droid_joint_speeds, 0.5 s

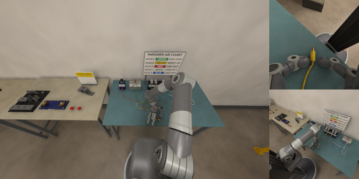R joints 15 68 28 99 156 -85 110, 427 -42 12, -55 -41 -73, -71 69 15, 21, tips 0 -23 158, 30 123 158, 0 21 161, -30 125 157. Torso joints 871. Base. Head 6 49. Camera 18 165 918, 66 7 -75, 10 -99 0

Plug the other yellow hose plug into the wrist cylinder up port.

[0.00, 0.00, 0.00, 0.00, 0.00, 0.00, 0.00, 0.93, 0.000, 0.011, 0.000, 0.000, 0.000, 0.000, 0.000, -0.011, 0.000, 0.000, 0.000, 0.000, 0.000, 0.000, 0.000, 0.000, 0.00, 0.00]
